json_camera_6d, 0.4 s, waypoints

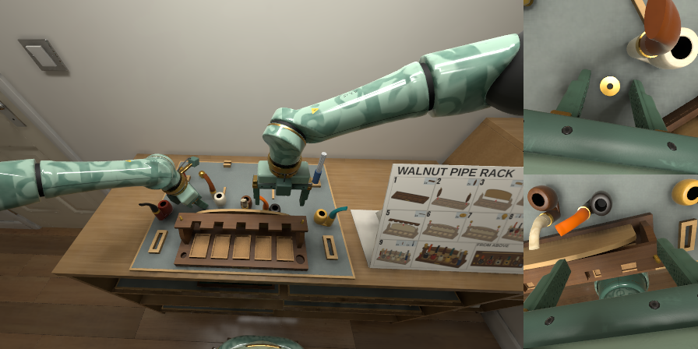R 47 67 502, 0 68 73, 100 2 -2, 105. L -214 90 664, 25 47 85, 68 54 -50, 48. Base. Camera 578, 0 -68 -73
{"right": {"position": [0.047, 0.067, 0.502], "rotation": [0.027, -0.733, 0.680, 1.000, 0.019, -0.019], "gripper": 0.105}, "left": {"position": [-0.214, 0.090, 0.664], "rotation": [0.687, -0.702, 0.186, 0.682, 0.535, -0.498], "gripper": 0.048}, "base": [0.000, 0.000, 0.000]}

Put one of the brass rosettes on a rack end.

{"right": {"position": [0.047, 0.067, 0.501], "rotation": [0.027, -0.733, 0.680, 1.000, 0.020, -0.019], "gripper": 0.105}, "left": {"position": [-0.214, 0.092, 0.665], "rotation": [0.687, -0.702, 0.187, 0.682, 0.536, -0.498], "gripper": 0.008}, "base": [0.000, 0.000, 0.000]}
